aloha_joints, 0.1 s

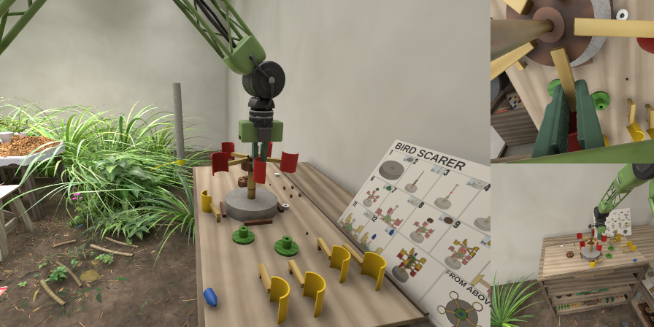R joints 16 37 98 0 44 -84, 840 -219 172, 0 0 -100, 93 -38 0, 11. Torso joints 591. Base. Camera 433 -738 413, 54 78 -32, 83 -56 3
[0.275, 0.653, 1.716, 0.006, 0.773, -1.464, 0.10, 0.591, 0.000, 0.000, 0.000]

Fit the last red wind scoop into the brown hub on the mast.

[0.274, 0.649, 1.725, 0.006, 0.768, -1.419, 0.00, 0.591, 0.000, 0.000, 0.000]
